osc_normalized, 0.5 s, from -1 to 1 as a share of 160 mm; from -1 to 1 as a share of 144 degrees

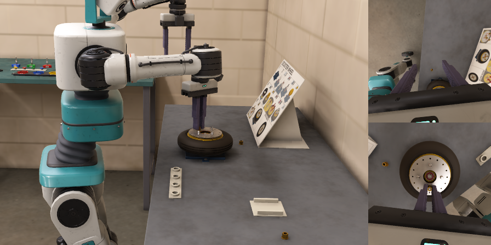R 418 51 945, 0 0 -100, -91 -42 0, 13. L 390 336 1151, 0 0 -100, 100 6 0, 76. Base. Camera -3 -1583 1486, 21 93 -30, 98 -21 2

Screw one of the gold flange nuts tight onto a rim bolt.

[0.001, 0.000, -0.002, 0.003, 0.001, -0.002, 0.57, 0.000, 0.000, 0.000, 0.000, 0.000, 0.000, -0.18, 0.000, 0.000, 0.000]
